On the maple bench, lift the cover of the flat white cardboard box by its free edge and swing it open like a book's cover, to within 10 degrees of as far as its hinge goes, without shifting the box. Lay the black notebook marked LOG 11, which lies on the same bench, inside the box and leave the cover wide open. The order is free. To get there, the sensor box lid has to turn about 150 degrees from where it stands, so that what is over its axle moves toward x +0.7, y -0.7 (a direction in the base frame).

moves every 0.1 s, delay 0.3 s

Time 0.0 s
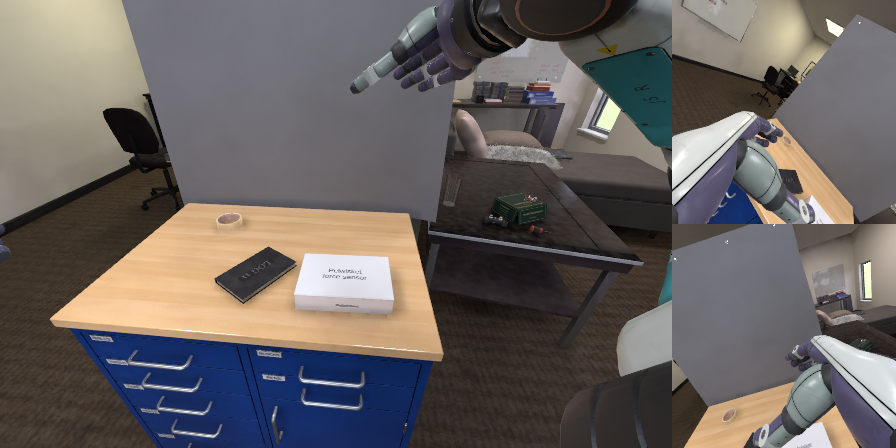C531 R512507350432553551552486584093t515490622i521603619m504605623r487605619l472601598e600530311 L411540305564526572576491435093t515510622i521397619m504395623r487394619l472399598e386580194

hold
R497501502498500502500t500504500i500497501m500496500r500496500l500498501
R492504505495499504500t500507500i500494502m500493500r500493500l500495503
R484508509490498507500t500510500i500491503m500490500r500490500l500493504
R476511514485497511500t500510500i500490503m500489500r500490500l500494503
R469516517480497515500t500511500i500489502m500489500r500490500l501493503
R464521519475497518500t500511500i500489501m500489500r500489500l501492503
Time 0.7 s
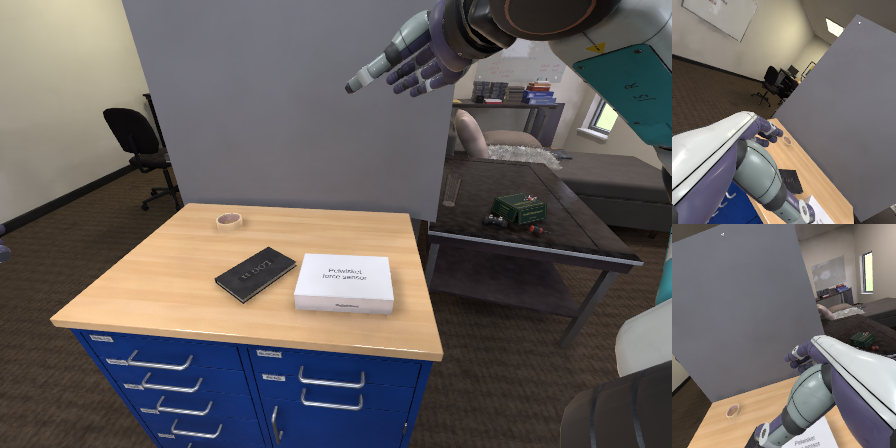C531 R509508351429552547551493585089t515495622i521599620m504600623r488600620l472598600e599529312 L411540305564526572576491435093t515510622i521397619m504395623r487394619l472399598e386580194

R461524519473498520500t500510500i500489501m500489500r500489500l500491503
R461524518472500520500t500507500i500490500m500489500r500489500l500490503
R462525516472501520500t500506500i500489500m500489500r500490500l500490502
R462525515472501521500t500505500i500491500m500489500r500489500l500491502
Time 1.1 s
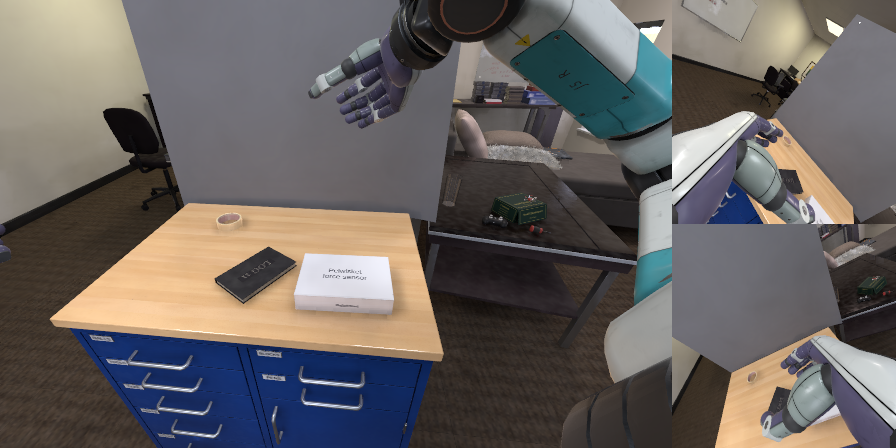C531 R494516358415546526544534583062t515509622i521585623m504586623r488586620l472589604e593528317 L411540305564526572576491435093t515510622i521397619m504395623r487394619l472399598e386580194

R463525514471502522500t500506500i500495500m500495500r500494500l500491501
R465525514470503522500t500507500i500495500m500495500r500494500l500493501e487506508
R467524514471504523500t500508500i500496500
R469523513471505524500t500498500
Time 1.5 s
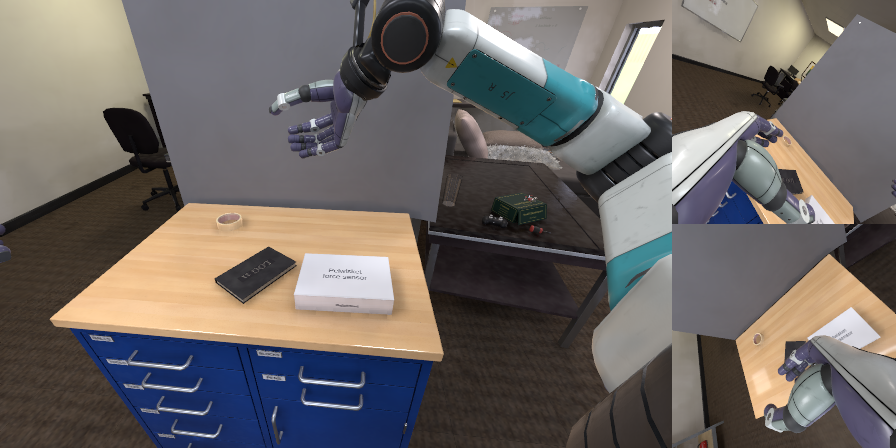C531 R476526365404524512527577558041t515516622i521573623m504572623r488573620l472577607e586530324 L411540305564526572576491435093t515510622i521397619m504395623r487394619l472399598e386580194

R473525512470507525500t501510497i500492499m500496499
R476525511469508525500t500502500i500499500m500499500l500502500
R481525509469509526500t500505499i500499500m500499500l501500500
R484526507469510526500t499500501i500504500m500501500l500501500
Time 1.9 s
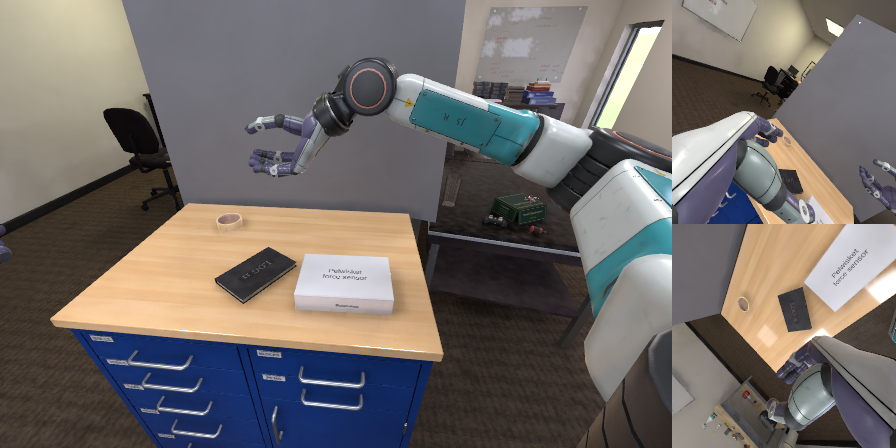C531 R461537372401494514496599515032t515521622i521568623m504569623r488569620l472571608e580534328 L411540305564526572576491435093t515510622i521397619m504395623r487394619l472399598e386580194

R489527505469512525500m500501500
R493527504468514525500
R496527502468514524500
R499527502468515522500
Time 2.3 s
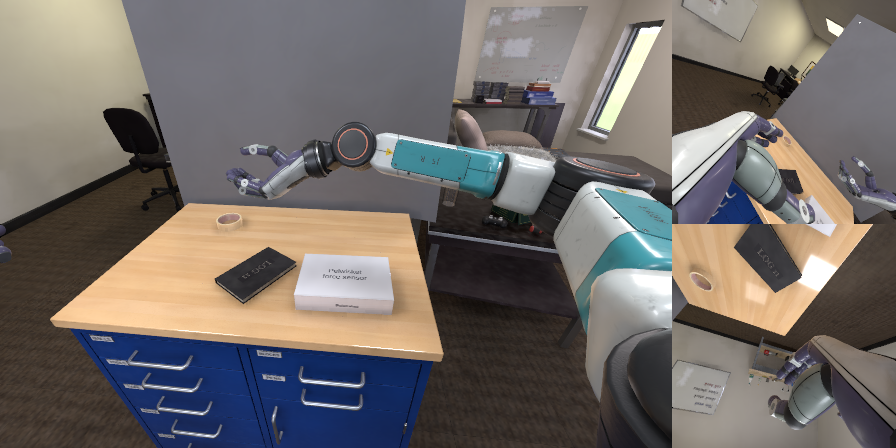C531 R453547377413469538458586472026t515527622i521567623m504568623r488569620l472572608e577542329 L411540305564526572576491435093t515510622i521397619m504395623r487394619l472399598e386580194

R500526502467515521500
R500525501466514521500
R501524501467514522500
R503522501467514523500
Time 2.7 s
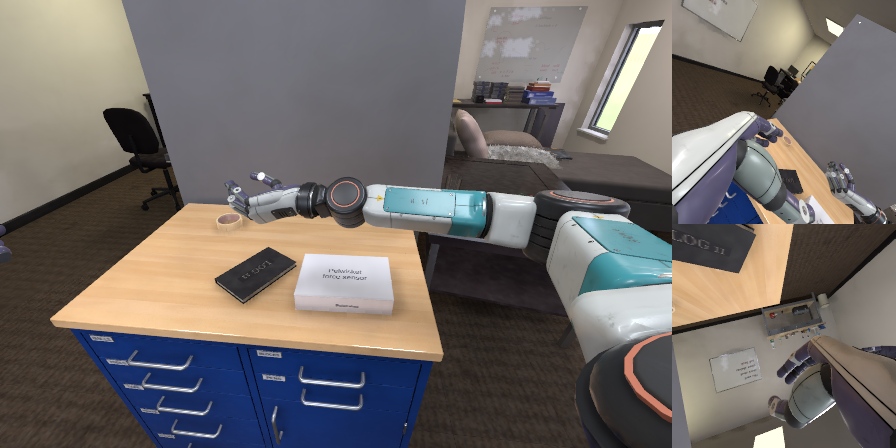C531 R452560379437470572424544452027t515527622i521569623m504568623r488569620l472572608e576553328 L411540305564527572576491435093t515510622i521397619m504395623r487394619l472399598e386580194

R505521501468514524500
R507520500469514525500
R511520499471515526500
R515521498473517526500
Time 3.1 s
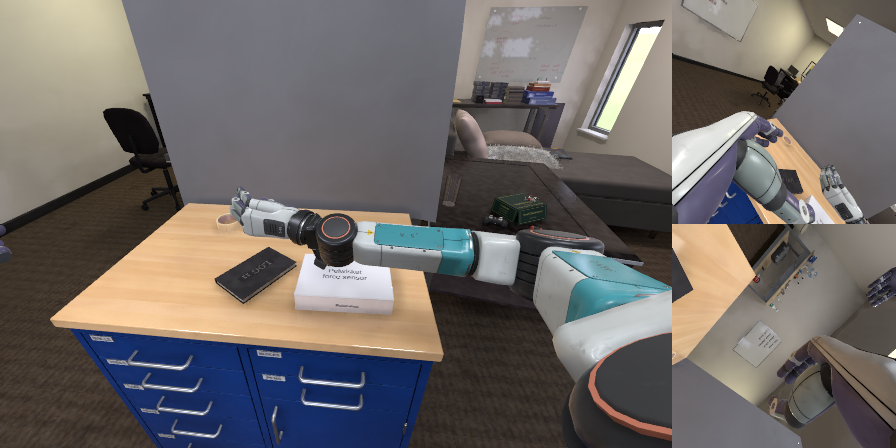C531 R454571381462496592408490462027t515527622i521569623m504568623r488569620l472572608e574566325 L411540305564526572576491435093t515510622i521397619m504395623r487394619l472399598e386580194

R519522496475518526500
R523523495476519525500e496531477
R527524493478520523500e497528476
R530525490480522521500e496528474
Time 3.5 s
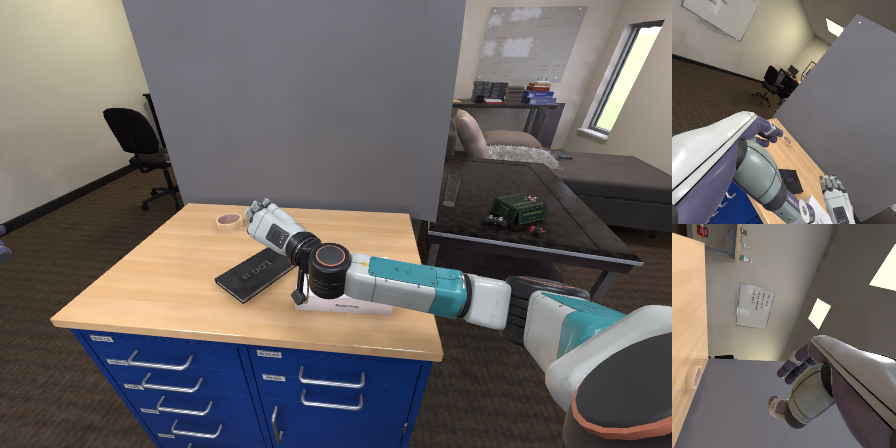C531 R460582381480528594417444499027t515527622i521569623m504568623r488569620l472572608e571582317 L411540305564526572576491435093t515510622i521397619m504395623r487394619l472399598e386580194

R532526487481522519500
R532526486483520517500 L500499499
R532526485485519515500
R532525485486518512500
